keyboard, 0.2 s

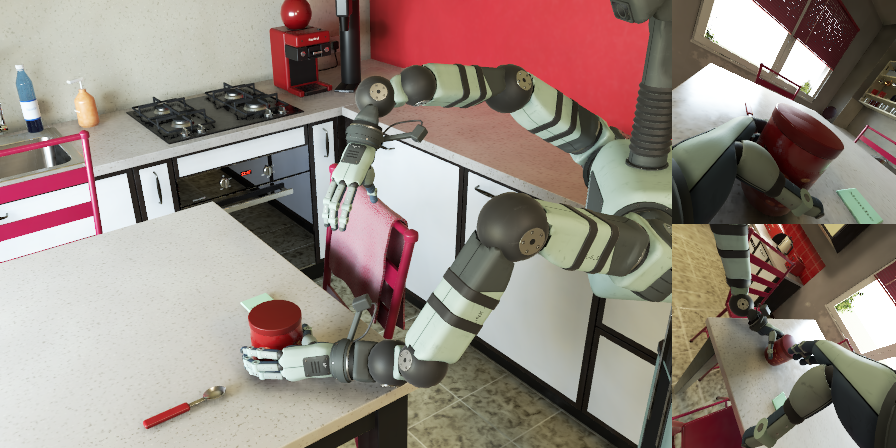R 16 509 1028, 0 100 -1, -51 0 -86, 81, tips 13 -20 98, 18 98 99, 3 99 100, -11 99 96. L -123 656 879, -56 18 81, 82 0 57, 81, tips 12 15 101, 17 -94 102, 3 -93 103, -11 -95 100. Camera 1758, -2 46 89, 100 4 0

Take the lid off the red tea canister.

L> thumb 0 -2 1 index 0 2 1 middle 0 6 0 ring 0 7 0
